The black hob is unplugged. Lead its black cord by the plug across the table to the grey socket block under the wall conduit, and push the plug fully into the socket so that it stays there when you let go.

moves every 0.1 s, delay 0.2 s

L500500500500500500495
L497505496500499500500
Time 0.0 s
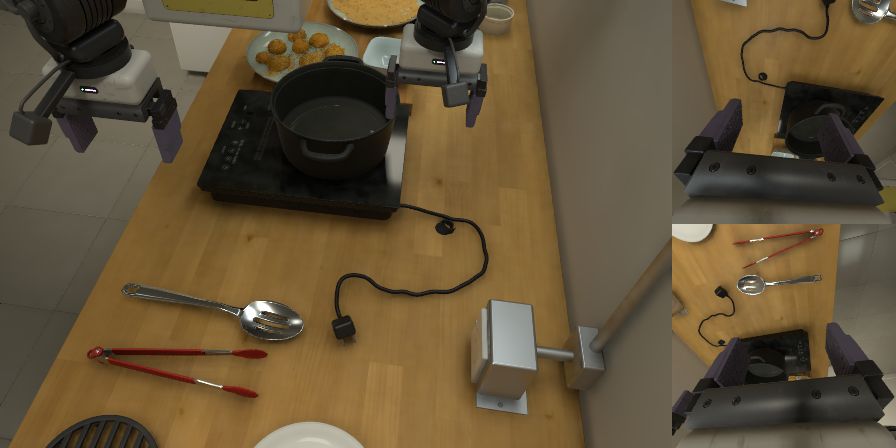C550 R443605366500600500401500517094e378571414 L534615394500600500401500517094e594583448

L491514491500498499486
L484524483500496498500
L478532477500494498481
L475538473500491497500
L474540472500490496489
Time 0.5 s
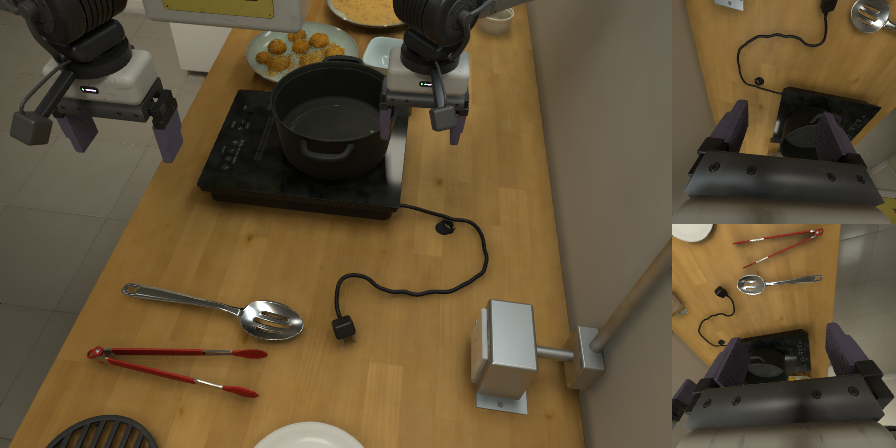C550 R443605366500600500401500517094e378571414 L528624388502600500401502511072e590581440

L474540471500488496500e470494460
L474540471499488496491e468496461
L474541472499488496500e465501461
L475543473499488496500
L476544474499488496500
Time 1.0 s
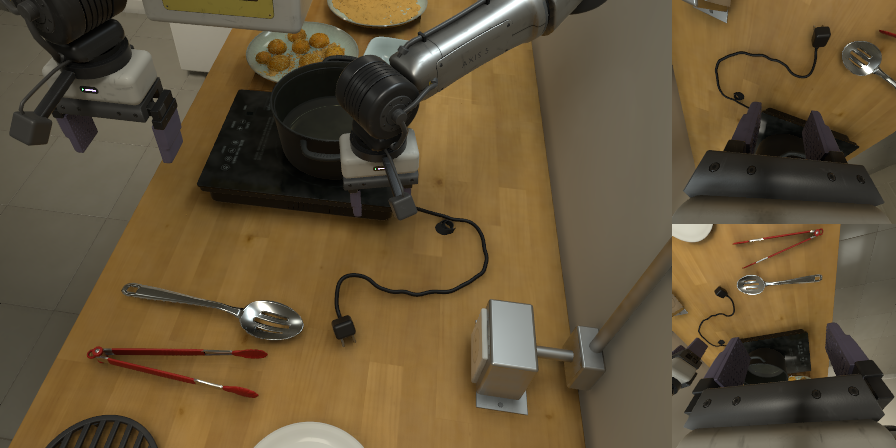C550 R443605366500600500401500517094e378571414 L515645373509600501401509491053e574579420

L478545475498488496500
L481547478498490496500
L485548482499492497500e469522477
L489544487499494498500e475520483
L494538491e481517488
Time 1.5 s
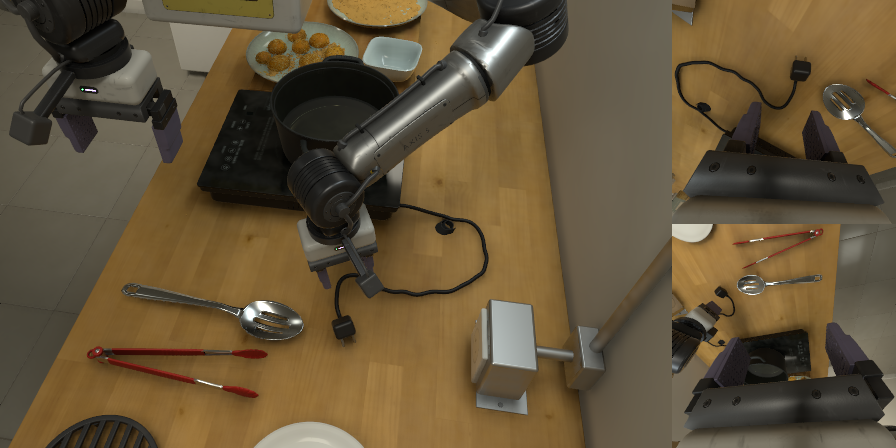C550 R443605366500600500401500517094e378571414 L504671361516599503405516472053e557588404

L498529495e489516493
L500519498e495510497
L500509500e498504499
L500503500e500501500
L500500500500499500500
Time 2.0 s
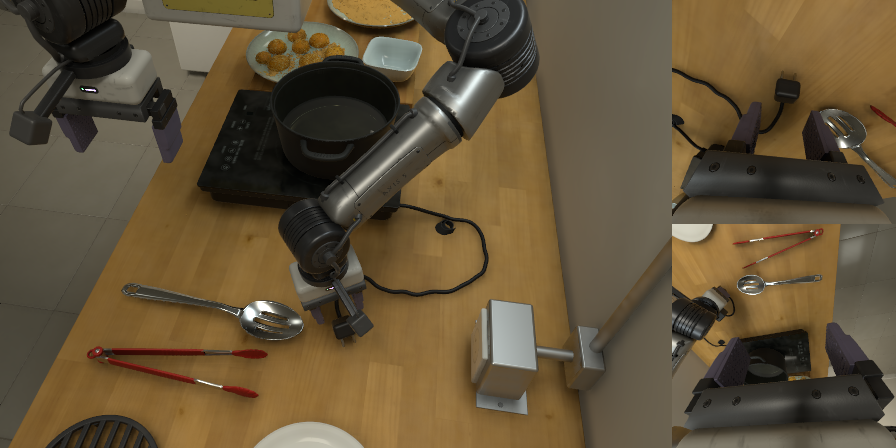C550 R443605366500600500401500517094e378571414 L503682359517599502406517470053e551594400

hold
hold
hold
L502506501
L503513501501500499500
L504521502
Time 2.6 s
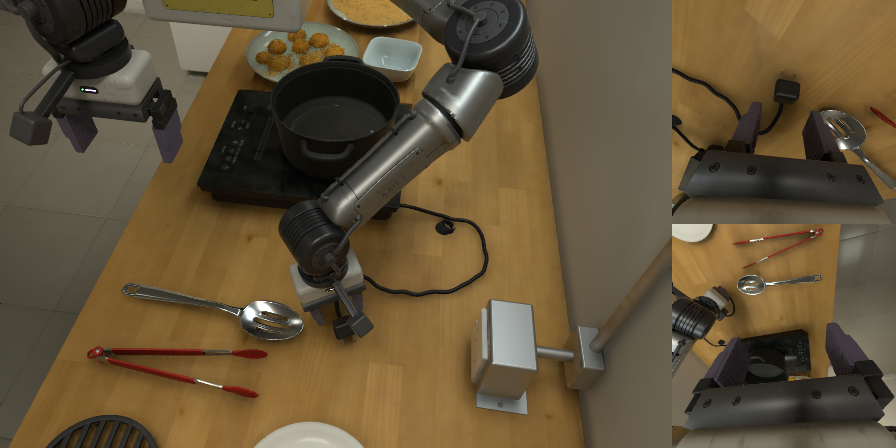C550 R443605366500600500401500517094e378571414 L503682359517599502406517470053e551595401

L503524502
L503522501
L502516501500500500460
L501508500500500500460
L500503500500500500460
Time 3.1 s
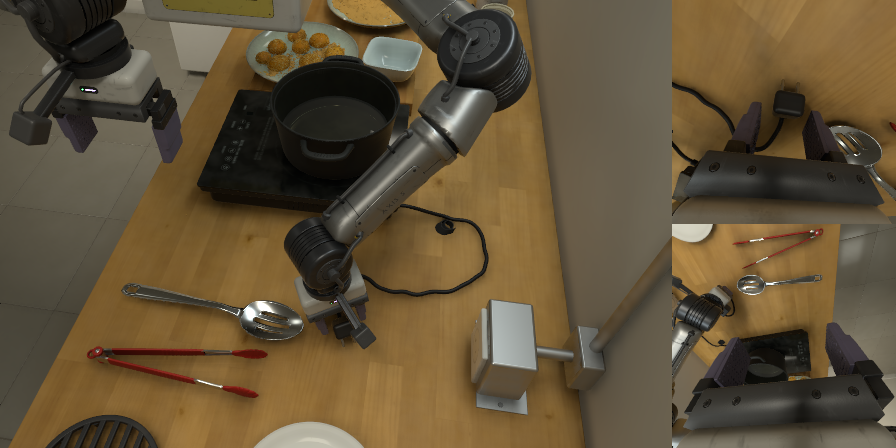C550 R443605366500600500401500517094e378571414 L505692360518598504406518470053e550601400

hold
L500500500500500500460
L500499500500500500464
hold
hold
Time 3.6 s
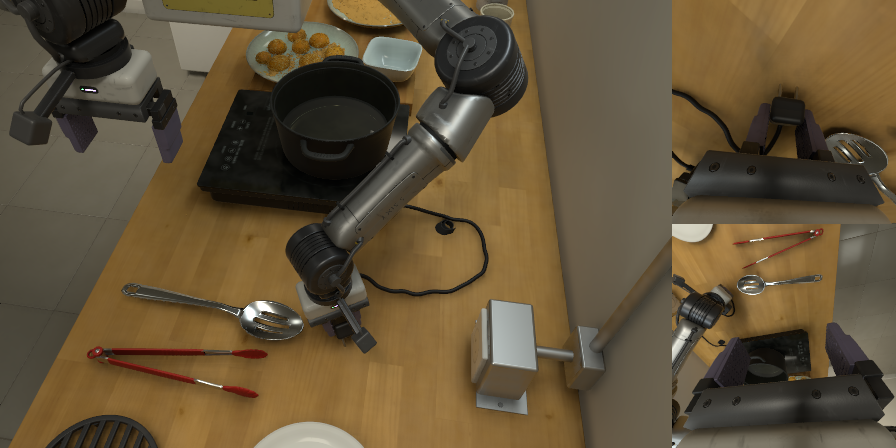C550 R443605366500600500401500517094e378571414 L505694360518598504406518470033e549602400

L500498500
L502490500499497498500
L504480499498493496500e507496503
L508470499494485490500
L513466499490477485500
L518467498485472482500
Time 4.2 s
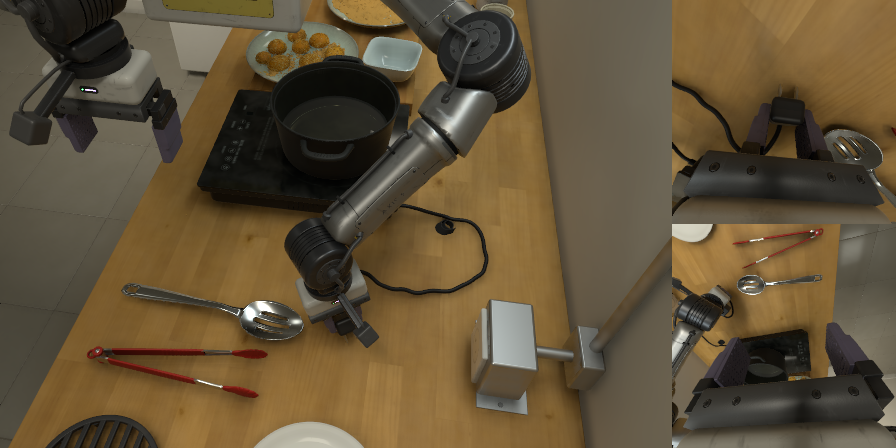C550 R443605366500600500401500517094e378571414 L506688360521598503409521463033e551599401

L524474498483471481500e500489500
L530483499481471481500e504498502
L534491499478471481500e504502502
L537497498476473482500
L537500498475476484500
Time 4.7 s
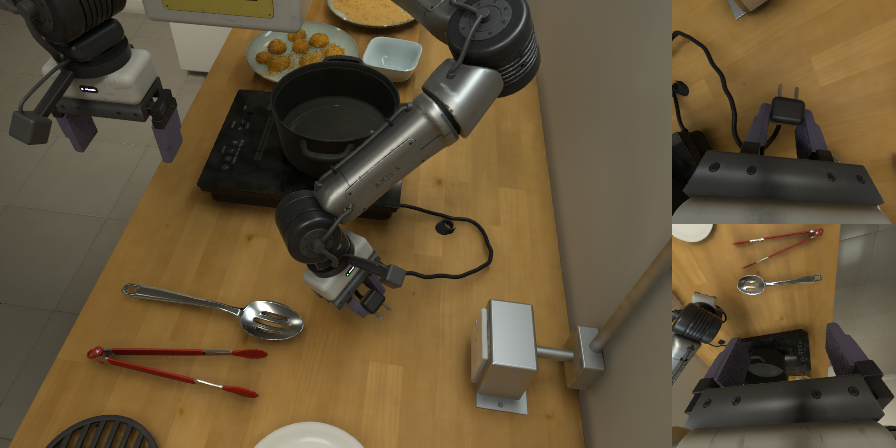C550 R443605366500600500401500517094e378571414 L519675359555584494452525416033e552595401

Re500501500 L532502498479481488500e507511504
Re500500500 L525503499485487491500e509515505
L516503499491493495500
L510503499495497497500
hold
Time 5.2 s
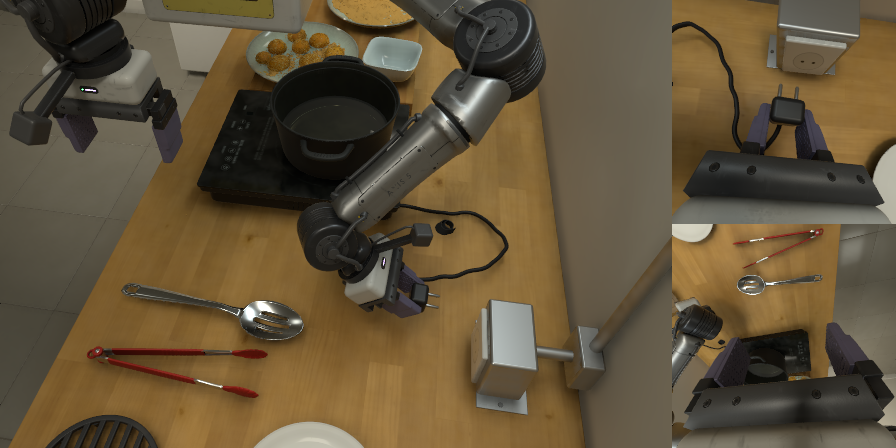C550 R443605366500600500401500517094e378571414 L533676358572568489482502402033e556600403

hold
hold
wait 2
L502504497500499500500
L504510492
L507516487499499499500
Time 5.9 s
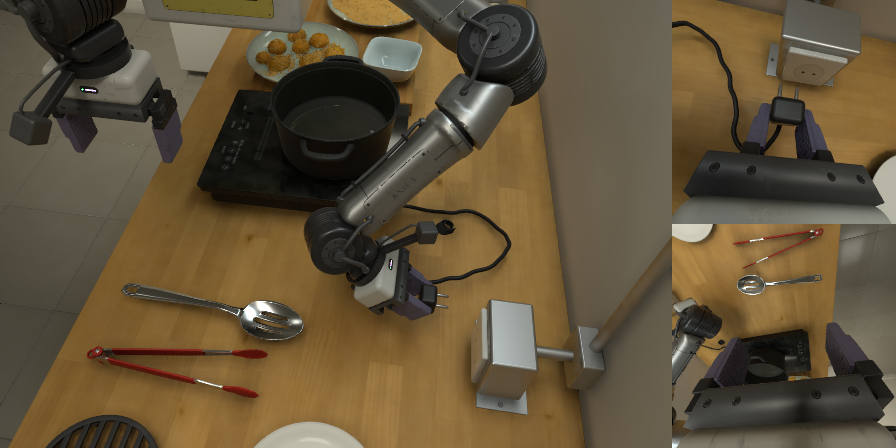C550 R443605366500600500401500517094e378571414 L535676358573567488484500401033e556600403

L508519484
L509521483e493520498
L510521483499500500500e494522499
L512516486
L513510490
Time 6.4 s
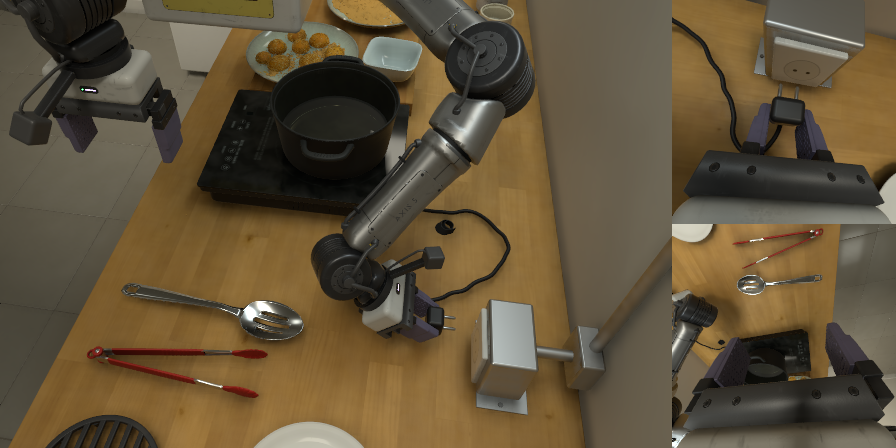C550 R443605366500600500401500517094e378571414 L539685351574566489485500401033e553608402

L513504494
L512501497
L510500498
L510500499
L509500499
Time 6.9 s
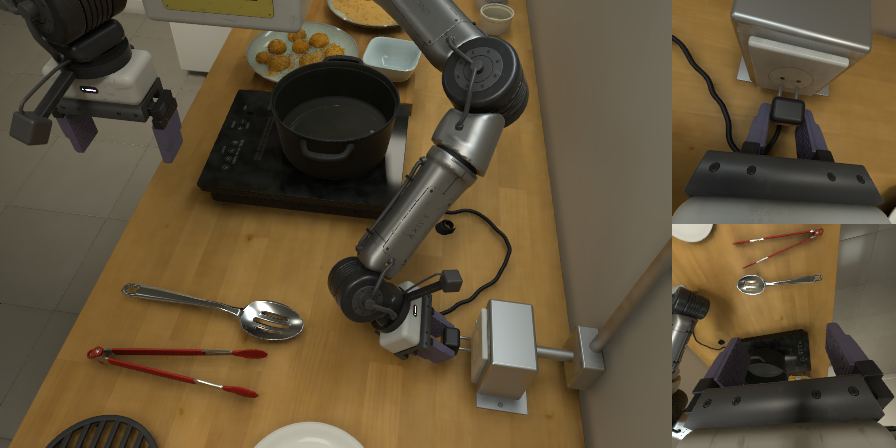C550 R443605366500600500401500517094e378571414 L546689347574566488485499401033e554610403

L508500499
L506500500
hold
hold
L509500499
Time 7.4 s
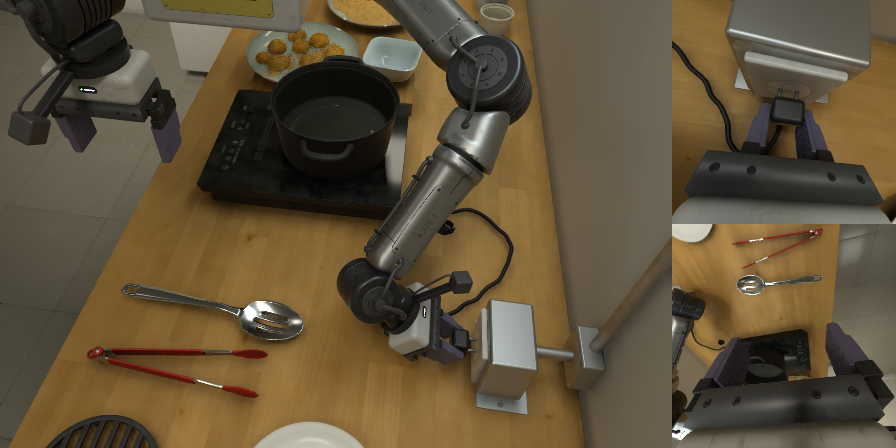C550 R443605366500600500401500517094e378571414 L547689347574566488485499401033e555610404

L513500498
L517500498
L518501498
L521501497
L523502497
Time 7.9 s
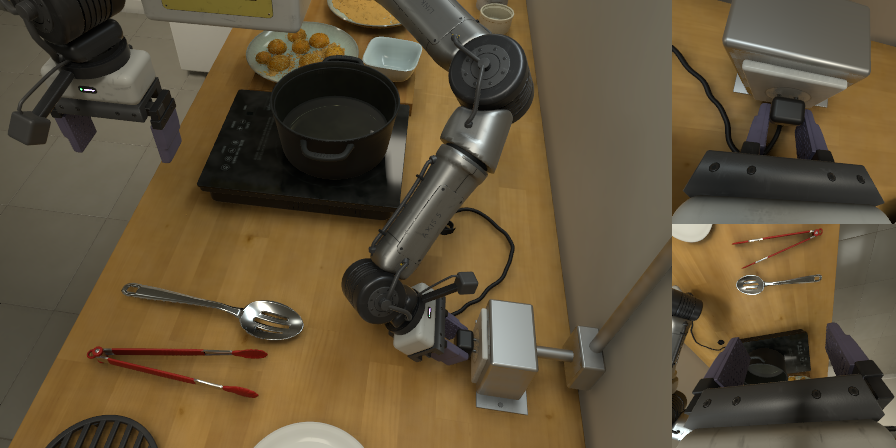C550 R442605366500600500401500517094e378571414 L549689346574566488485499401033e556610404

L523502497
L521502497
L513501498
L507500499
L503500500e498497499
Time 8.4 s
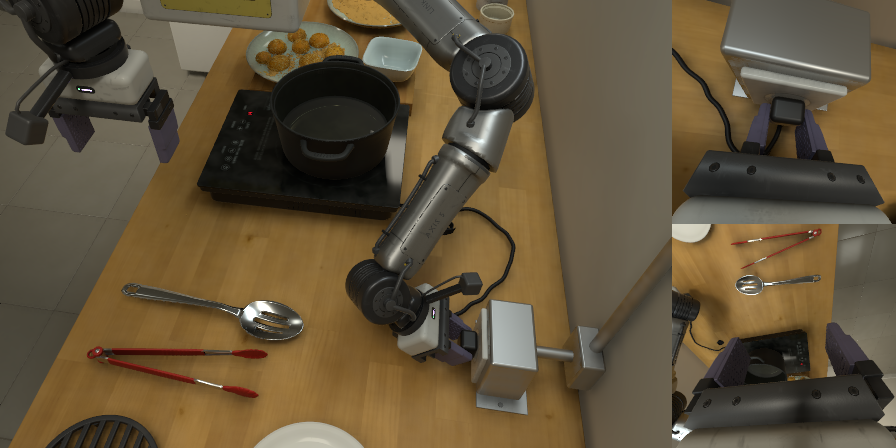C550 R442605366500600500401500517094e378571414 L551689346574566488485499401033e557610405

L500499501
L499499501
hold
hold
L499499501500499499520
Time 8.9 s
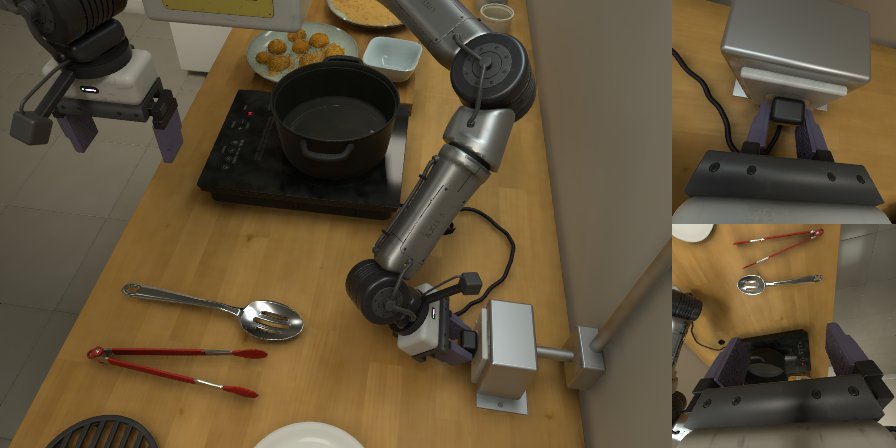C550 R443605366500600500401500517094e379571414 L551689346574566488485499401033e556610404

hold
L499499501
hold
hold
hold
L498499501
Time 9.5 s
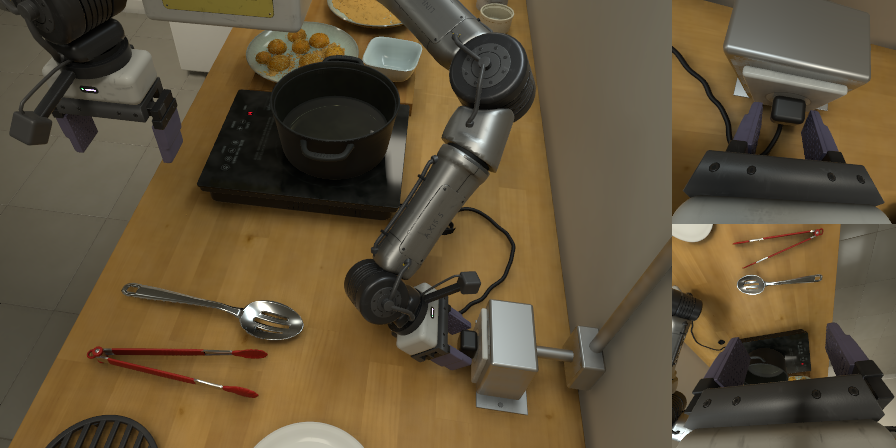C550 R443605366500600500401500517094e378571414 L550689346574566488485499401053e556610404

L491493502
L483484503500500500522
L472474503
L466468505500500500540
L464464505500500500540e491480493
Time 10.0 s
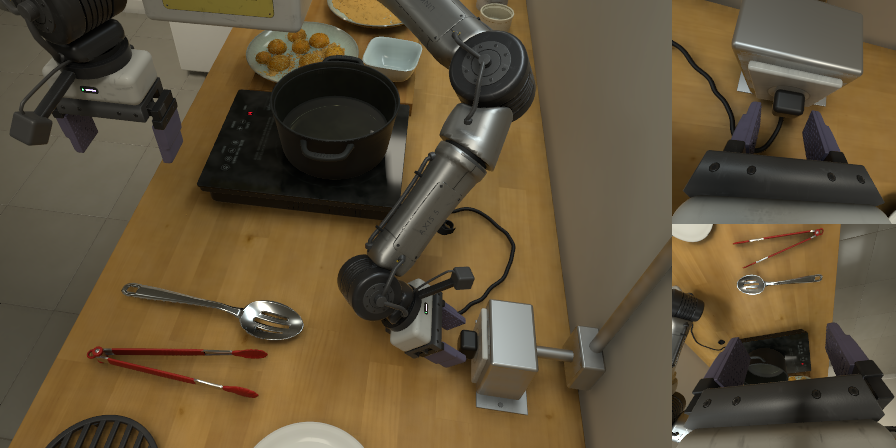C550 R443605366500600500401500517094e378571414 L545684347574566488485499401053e555607403

L467465505500500500500
L474471504
L481480503
L491490502
hold
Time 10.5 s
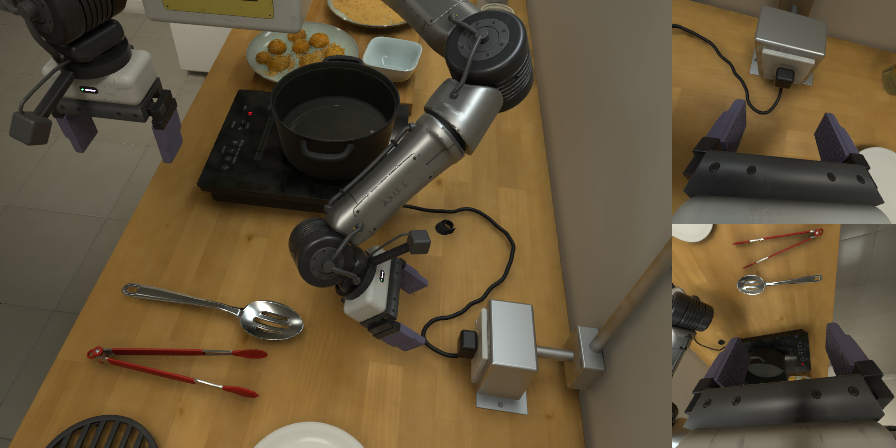C550 R443605366500600500401500517094e378571414 L529667350574566488485498401094e551599401

hold
hold
hold
hold
L500500500
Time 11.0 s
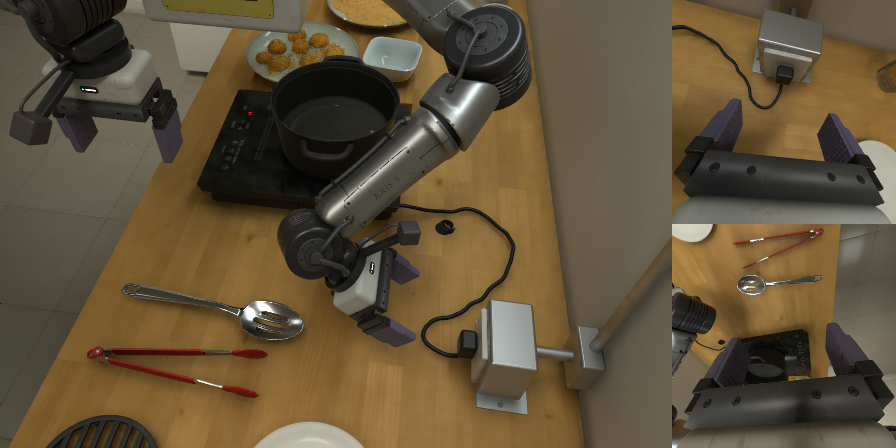C550 R443605366500600500401500517094e378571414 L528666350574566488485499401094e551599400

hold
hold
hold
hold
hold
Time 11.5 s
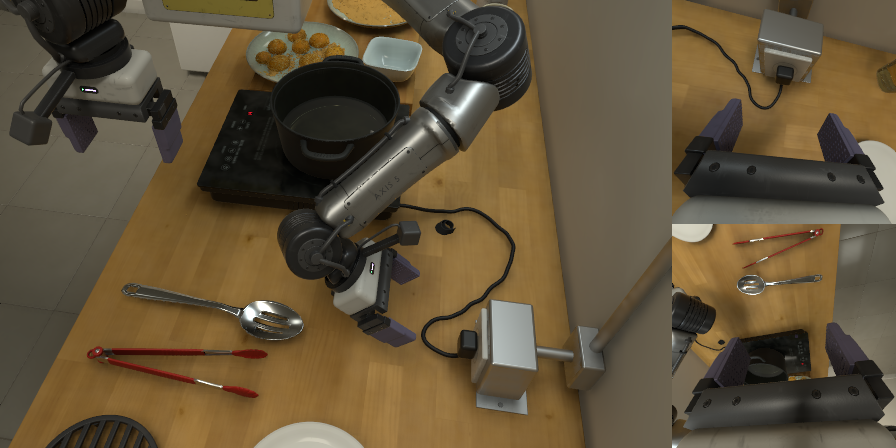C550 R443605366500600500401500517094e378571414 L528666350574566488485499401094e551599400

done
